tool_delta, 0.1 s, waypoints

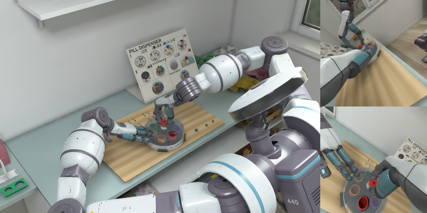R 19 1039 1293, -1 100 -1, -66 0 75, 22, tips 23 38 153, 34 79 155, 9 81 155. L -140 1095 1169, 3 100 4, -82 5 -57, 35, tips 72 -128 92, 37 -177 119, 6 -189 126. Base. Camera 1147, 0 59 80, 100 0 0

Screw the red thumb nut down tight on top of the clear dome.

R500503500499499557485t500509498i499495499m500495498 L500501509494501499485i501501500m500515515 B501500500
